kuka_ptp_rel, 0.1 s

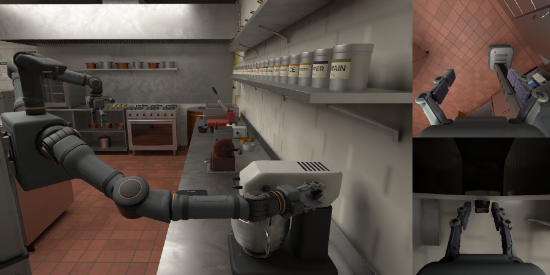R joints 24 66 42 137 -23 -170, 585 -801 1187, 94 -34 -7, 5 -6 100, 45. L joints 3 142 114 140 -74 15, 402 336 1263, 0 0 -100, 0 -100 0, 106. Torso joints 803. Camera -145 -1065 1546, 68 69 -25, 71 -70 0

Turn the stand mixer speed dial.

R: PTP_REL {A1 0.07, A2 -0.05, A3 0.00, A4 -0.15, A5 0.00, A6 0.06}
R: GRIP(46.5)
